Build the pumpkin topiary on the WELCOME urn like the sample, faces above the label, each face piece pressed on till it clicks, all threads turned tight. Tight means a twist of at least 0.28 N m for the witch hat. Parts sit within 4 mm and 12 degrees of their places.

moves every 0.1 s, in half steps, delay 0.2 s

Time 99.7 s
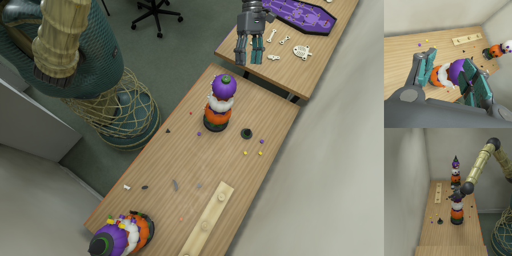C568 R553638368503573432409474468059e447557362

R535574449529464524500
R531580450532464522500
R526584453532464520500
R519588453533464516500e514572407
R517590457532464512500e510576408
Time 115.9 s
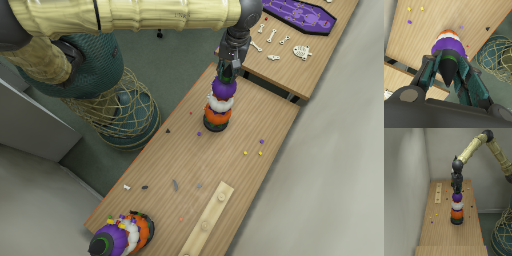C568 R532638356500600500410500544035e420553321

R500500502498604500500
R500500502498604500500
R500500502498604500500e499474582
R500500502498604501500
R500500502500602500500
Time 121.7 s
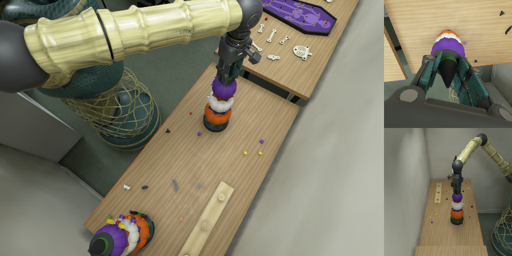C568 R532639355500600500414500448035e423565307

R500502500498600501500
R500500500498604501500
R500500500498604500500e488460559
R500500500500604500500
R500500500500604500500
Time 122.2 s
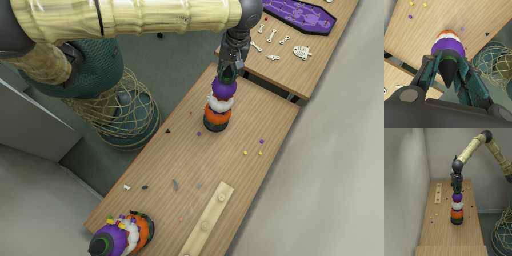C568 R532639355500600500405500533035e421555318

R500500500498604500500
R500500500498604501500
R500500500498604501500e497468582
R500500500498604500500
R500500500498604500500
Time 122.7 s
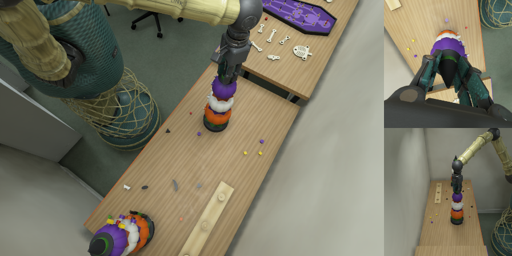C568 R532639355500600500465500594035e419545336

R500500500498604500500
R500500500498604501500
R500500500498604501500e509490591
R500500500498604500500
R500500500498602500500
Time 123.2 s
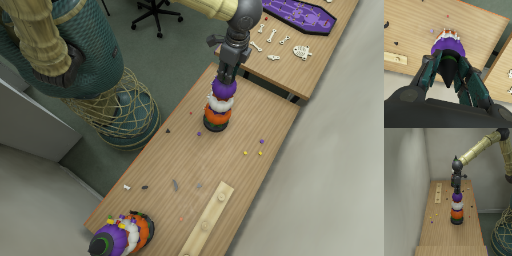C568 R532639355500600500566500575035e419539360

R500500500498604501500
R500500500498604501500
R500500500498604500500
R500500500498592500500
R500500500498572501500e513514550
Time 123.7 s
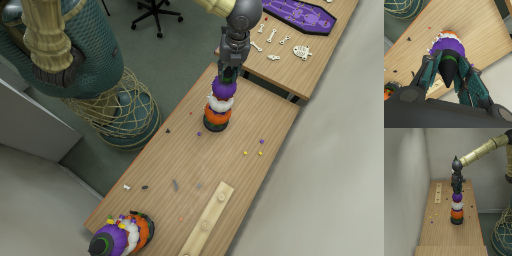C568 R532639355500600500599500488035e422540385

R500500500498544501500e505506515
R500500498500520500500
hold
hold
R500500500498498500508
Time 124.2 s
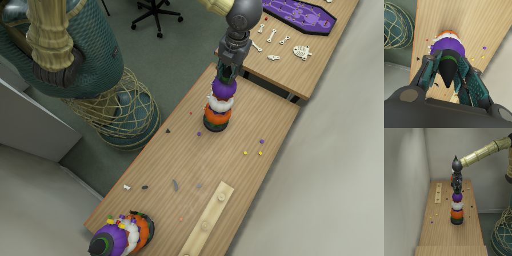C568 R532639355500600500583500444035e425542395

hold
hold
hold
R500500500500496500500
R500500500500480500500
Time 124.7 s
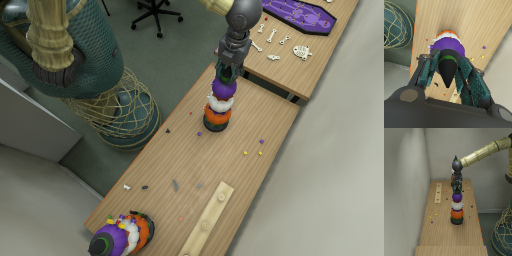C568 R532639355501600499583499444043e425542396

R500498500500458500500
R498500500502430500500
R498500500502408500500
R500500500500398500500
R500498500500398500500
